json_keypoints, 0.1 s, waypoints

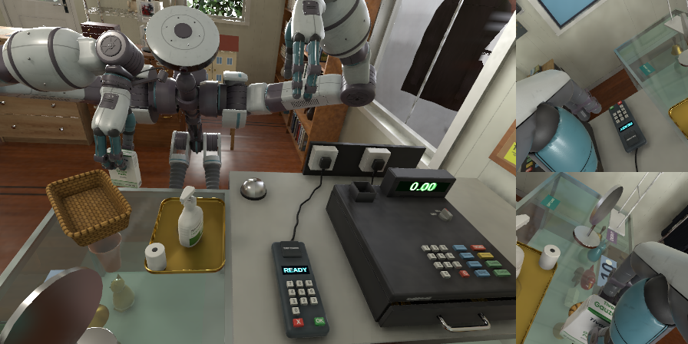R 621 -107 181, 0 0 -100, 98 -18 0, 21, tips 22 36 153, 30 77 154, 6 78 154. L 603 299 401, 0 0 -100, -100 0 0, 119, tips 21 14 152, 30 -130 154, 6 -130 154. Camera 1218 135 573, -81 14 -57, 10 99 11
{"right": {"points": [620.3, -106.6, 301.0, 600.6, -103.3, 180.9, 640.9, -110.6, 181.1], "thumb": [21.8, 36.1, 152.9], "index": [30.0, 77.4, 154.5], "middle": [5.8, 77.6, 154.3]}, "left": {"points": [603.4, 299.4, 521.2, 533.9, 299.3, 401.3, 672.9, 299.3, 401.2], "thumb": [21.4, 13.7, 151.9], "index": [29.9, -129.6, 153.6], "middle": [5.8, -130.1, 154.5]}}

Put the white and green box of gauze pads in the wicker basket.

{"right": {"points": [625.4, -156.8, 301.0, 612.5, -155.6, 180.9, 638.8, -160.0, 181.0], "thumb": [22.8, 47.6, 150.0], "index": [29.8, 70.5, 152.4], "middle": [5.9, 73.0, 152.6]}, "left": {"points": [603.2, 299.8, 521.3, 533.7, 299.7, 401.4, 672.7, 299.8, 401.3]}}
